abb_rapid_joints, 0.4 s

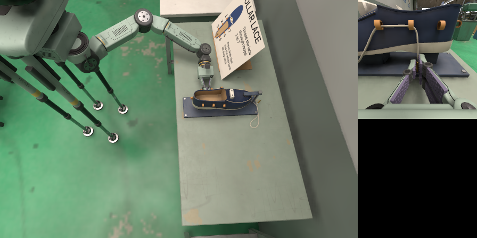R joints -57 93 112 71 -7 61 106, 853 22 40, 25 -94 -21, -97 -26 1, 5. Torso joints 605. Base. Camera 809 -526 1024, -7 35 -93, 98 21 0
MoveAbsJ [-57.2,92.7,111.9,70.7,-7.0,61.5,105.7], vmax, fine, tool0;
g_MoveTo 4.8;
Set_torso [605.0];
Set_base [0.0,0.0,0.0];

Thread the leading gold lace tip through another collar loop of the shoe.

MoveAbsJ [-53.7,89.0,110.7,62.7,-6.1,73.9,107.2], vmax, fine, tool0;
g_MoveTo 0.0;
